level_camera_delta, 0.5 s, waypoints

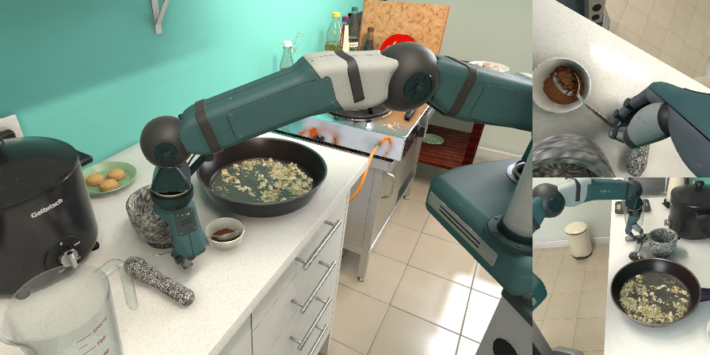R -163 488 545, -40 78 47, 46 62 -64, 0, tips 16 42 124, 25 54 125, 7 54 125. Camera 530, 0 53 85, 100 0 0

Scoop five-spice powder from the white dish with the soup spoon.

R500499500500500500500t502521490i496488495m499489494
